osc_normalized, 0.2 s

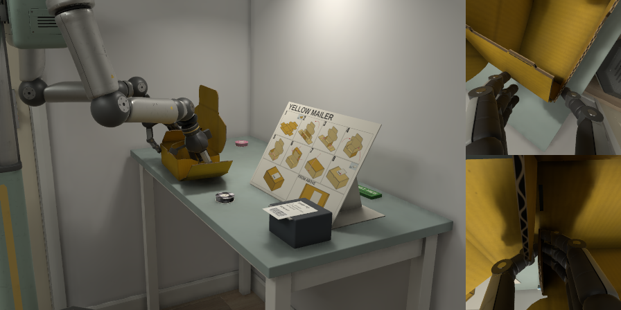R 525 -109 29, 36 -2 -93, 8 100 1, 0, tips 0 -12 143, 23 3 146, 0 3 146, -23 2 146. L 464 119 86, 42 -2 -91, -89 -20 -41, 73, tips 0 39 150, 23 -62 149, 0 -51 151, -23 -51 151. Base. Camera -198 -1561 526, 48 84 -27, 87 -49 0

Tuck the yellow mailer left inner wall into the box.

[0.000, 0.000, 0.000, 0.000, 0.000, 0.000, 1.00, 0.000, 0.000, 0.000, 0.000, 0.000, 0.000, 0.000, 0.000, 0.000, 0.000, 0.000, 0.000, 0.010, -0.007, 0.003, -0.010, 0.011, 0.022, -0.21, 0.000, 0.041, -0.012, 0.000, 0.003, -0.014, 0.000, -0.005, -0.018, 0.000, -0.004, -0.019, 0.000, 0.000, 0.000]
